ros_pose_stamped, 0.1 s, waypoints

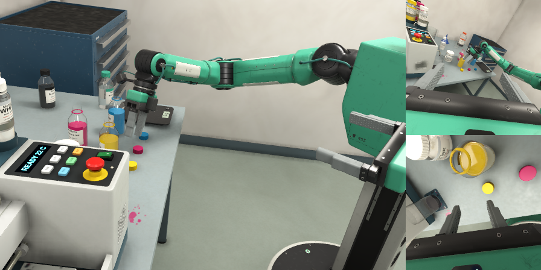R 581 -550 127, 34 16 -93, -82 -43 -38, 52. L 562 37 386, 9 -99 -7, -96 -11 27, 110. Camera 1129 266 650, -64 -62 -46, -73 67 11
right_pose: {position: {x: 0.5811, y: -0.5502, z: 0.1274}, orientation: {x: -0.839, y: 0.509, z: -0.109, w: 0.158}}
right_gripper: {position: 0.0516}
left_pose: {position: {x: 0.5625, y: 0.0367, z: 0.3862}, orientation: {x: 0.603, y: -0.416, z: 0.435, w: 0.524}}
left_gripper: {position: 0.1100}

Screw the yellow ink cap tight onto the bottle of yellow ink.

right_pose: {position: {x: 0.5829, y: -0.5516, z: 0.1106}, orientation: {x: -0.795, y: 0.598, z: -0.051, w: 0.093}}
left_pose: {position: {x: 0.5624, y: 0.0378, z: 0.3859}, orientation: {x: 0.602, y: -0.415, z: 0.436, w: 0.524}}
